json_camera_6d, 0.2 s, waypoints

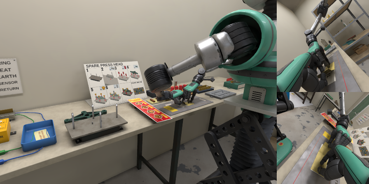R 364 66 1147, -5 96 29, -83 12 -55, 0, tips 16 36 124, 16 58 125, 6 43 74, -10 40 66, -22 39 60. L 301 70 1106, 48 63 61, -63 73 -25, 0, tips 18 -38 107, 19 -50 108, 7 -45 62, -10 -43 56, -22 -42 51. Base. Camera 424, 3 -95 -31
{"right": {"position": [0.364, 0.066, 1.147], "rotation": [0.556, 0.269, -0.786, -0.829, 0.118, -0.546], "gripper": 0.000, "thumb": [0.016, 0.036, 0.124], "index": [0.016, 0.058, 0.125], "middle": [0.006, 0.043, 0.074], "ring": [-0.010, 0.040, 0.066], "little": [-0.022, 0.039, 0.060]}, "left": {"position": [0.301, 0.070, 1.106], "rotation": [0.604, 0.267, -0.751, -0.633, 0.733, -0.248], "gripper": 0.000, "thumb": [0.018, -0.038, 0.107], "index": [0.019, -0.050, 0.108], "middle": [0.007, -0.045, 0.062], "ring": [-0.010, -0.043, 0.056], "little": [-0.022, -0.042, 0.051]}, "base": [0.000, 0.000, 0.000]}

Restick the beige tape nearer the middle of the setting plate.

{"right": {"position": [0.365, 0.070, 1.148], "rotation": [0.557, 0.268, -0.786, -0.829, 0.115, -0.548], "gripper": 0.002, "thumb": [0.013, 0.034, 0.125], "index": [0.016, 0.058, 0.125], "middle": [0.006, 0.043, 0.074], "ring": [-0.010, 0.040, 0.067], "little": [-0.021, 0.039, 0.060]}, "left": {"position": [0.300, 0.068, 1.105], "rotation": [0.604, 0.268, -0.751, -0.633, 0.734, -0.247], "gripper": 0.000, "thumb": [0.018, -0.038, 0.106], "index": [0.019, -0.050, 0.108], "middle": [0.006, -0.045, 0.062], "ring": [-0.010, -0.043, 0.057], "little": [-0.022, -0.042, 0.051]}, "base": [0.000, 0.000, 0.000]}
